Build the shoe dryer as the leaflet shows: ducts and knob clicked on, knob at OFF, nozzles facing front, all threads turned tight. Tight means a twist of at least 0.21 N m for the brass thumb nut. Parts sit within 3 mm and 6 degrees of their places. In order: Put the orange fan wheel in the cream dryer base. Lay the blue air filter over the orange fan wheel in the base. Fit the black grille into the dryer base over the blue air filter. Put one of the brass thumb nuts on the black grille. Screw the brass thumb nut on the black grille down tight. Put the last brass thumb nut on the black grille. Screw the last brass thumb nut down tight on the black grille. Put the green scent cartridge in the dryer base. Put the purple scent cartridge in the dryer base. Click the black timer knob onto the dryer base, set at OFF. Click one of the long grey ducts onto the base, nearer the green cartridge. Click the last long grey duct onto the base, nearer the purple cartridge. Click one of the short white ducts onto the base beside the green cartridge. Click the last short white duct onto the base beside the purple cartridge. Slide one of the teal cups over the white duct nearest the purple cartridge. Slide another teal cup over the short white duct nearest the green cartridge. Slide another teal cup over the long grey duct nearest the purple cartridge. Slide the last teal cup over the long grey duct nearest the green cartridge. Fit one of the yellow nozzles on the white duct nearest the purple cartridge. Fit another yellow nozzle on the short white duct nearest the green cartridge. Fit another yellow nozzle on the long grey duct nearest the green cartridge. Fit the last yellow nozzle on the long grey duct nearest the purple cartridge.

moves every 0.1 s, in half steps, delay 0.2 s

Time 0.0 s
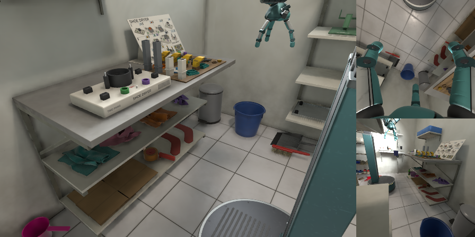C530 R607550505500600500418500557148t500416653i573542653m427542653e579496450

hold
R483500497500490500500t500506500i495497500m505497500
R458502494500476500500t500512500i490494500m510494500
R429502488500460500500t500511500i490494500m510494500
R411502483500450500500t500508500i491495500m509495500
R400502480500444500500t500506500i491495500m509495500
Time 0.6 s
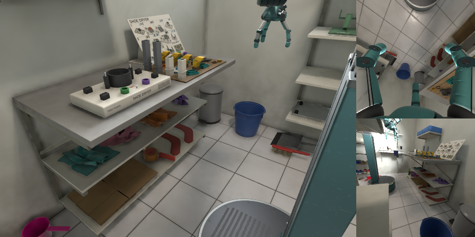C530 R601550504500600500412500547133t500425653i565537653m435537653e577499448

R399502479500442500500t500505500i491495500m509495500
R400504477500442500500t500506500i491495500m509495500
R401504473500444500500t500507500i491495500m509495500
R401504470499444501500t500508500i490494500m510494500
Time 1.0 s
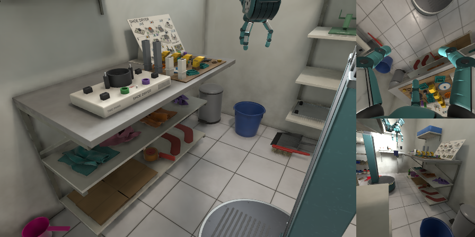C530 R582550500500600500401500512113t500433653i555532653m445532653e566507438

R402504467499442501500t500508500i490494500m510494500
R402504464500442503500t500508500i490494500m510494500
R403502460501442501500t500508500i490494500m510494500
R403502455500444500500t500508500i489494500m511494500
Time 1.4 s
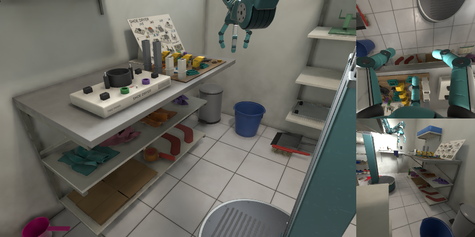C530 R559551493501600500407501464086t500443653i542524653m458524653e558513427

R403504452499444501500t500510500i489494500m511494500
R405504447500442503500t500512500i489493500m511494500
R405502445500442503500t500512500i495497500m505497500
R406502440499444501500t500513499i494497499m505497499
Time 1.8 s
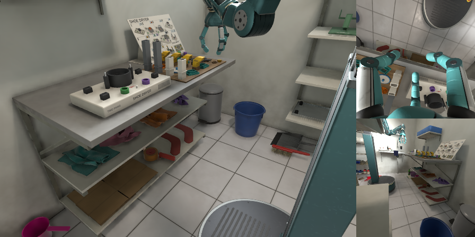C530 R538552483501600500430500429059t500455653i529517653m470517653e554516417

R403504438499444501500t500513499
R408518436499444501500t500505498i492495497m508495497
R412538441499446501500t500513495i480488491m521488491
R434556455499460501500t500503501i501500501m500500501
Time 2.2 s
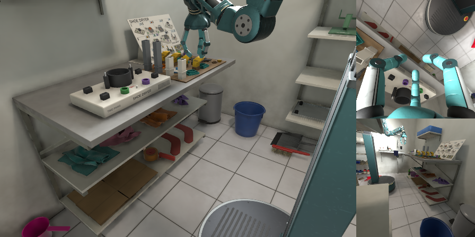C530 R517553470501600500466500406038t500471652i523513652m477514652e552518409

R464568474500478503500t500507499i494496498m506497498
R486556491500492503500t500496502i510506504m490506504
R497528497t500497501
Rt500496502
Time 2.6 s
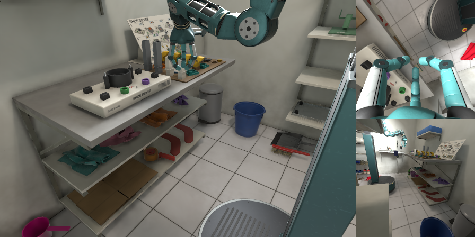C530 R505563462501600500490500401022t500477651i515509650m485509650e552520403

hold
hold
B500500497
B500500490
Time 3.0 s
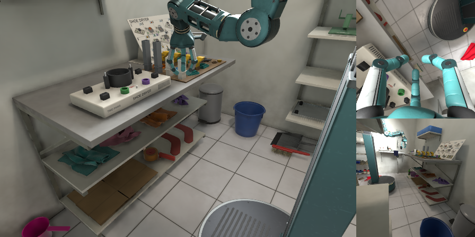C530 R505566462500600500490500400034t500474652i522512652m478513652e553520402

B500500479
R501500501 B500500468
B500500458
R501500501 B500500449
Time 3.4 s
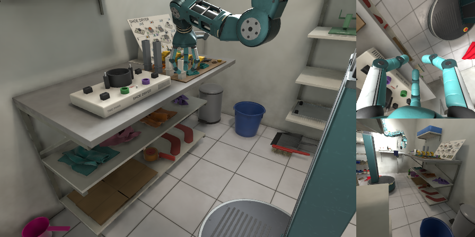C530 R508566465500600500486500401034t500474653i522513652m478513652e554520403

R502500501 B500500441
B500500434
R502500501 B500500428
B500500424
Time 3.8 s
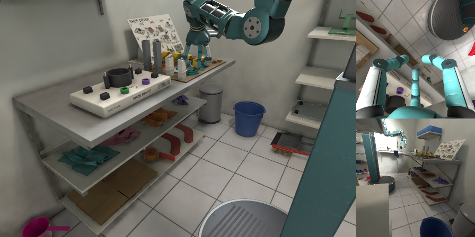C530 R523566476500600500471500404034t500474653i522513652m478513652e558520407

B500500421
B500500419
B500500419
B500500420
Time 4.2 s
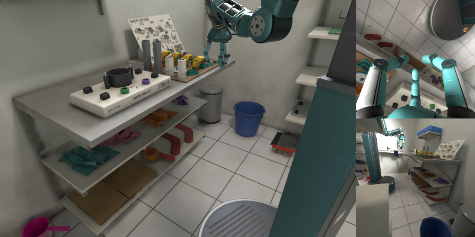C530 R547566487500600500450500414034t500474653i522513652m478513652e565520412

B500500422
B500500426
B500500432
B500500438
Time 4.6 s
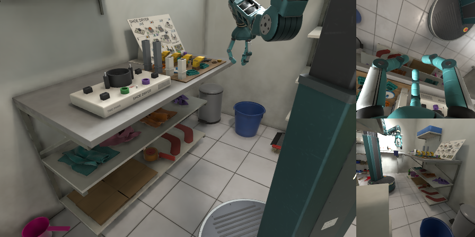C530 R573566493500600500431500428034t500474653i522513652m478513652e573520416

B500500446
B500500455
R498500500 B500500464
B500500474
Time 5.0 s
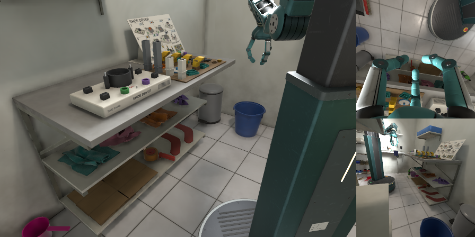C530 R594566493500600500419500441034t500474653i522513652m478513652e580520417

B500500485
R498500500 B501500495
B506500500
B515500501
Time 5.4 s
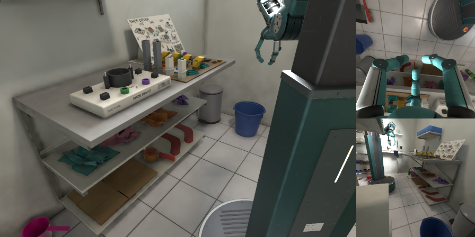C530 R601566492500600500415500447034t500474653i522513652m478513652e583520417

B526500501
B536500501
B544500501
R499502506 B551500501
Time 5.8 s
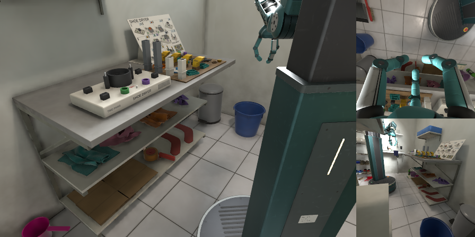C530 R600566499500600500415500447034t500474653i522513652m478513652e583520423

B557500501
B563500501
B566500501
B569500501
